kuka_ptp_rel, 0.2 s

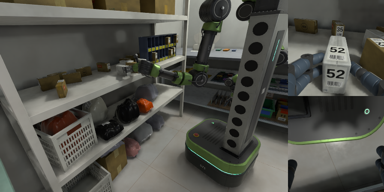R joints -5 -45 100 3 -95 4, 32 -218 446, 0 0 -100, 100 0 0, 126, tips 0 -75 146, 12 74 147, -12 74 147. L joints 63 4 110 81 -93 31, 486 557 872, 95 25 -20, 26 -97 0, 35, tips 0 26 145, 12 -26 146, -12 -26 146. Torso joints 448. Base. Camera -399 1067 1114, 74 -53 -41, -61 -79 -6

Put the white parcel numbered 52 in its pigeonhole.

R: PTP_REL {A1 0.08, A2 0.00, A3 0.00, A4 -0.05, A5 0.00, A6 -0.06}
L: PTP_REL {A1 0.60, A2 0.71, A3 3.81, A4 0.52, A5 -1.19, A6 4.40}
L: GRIP(20.2)
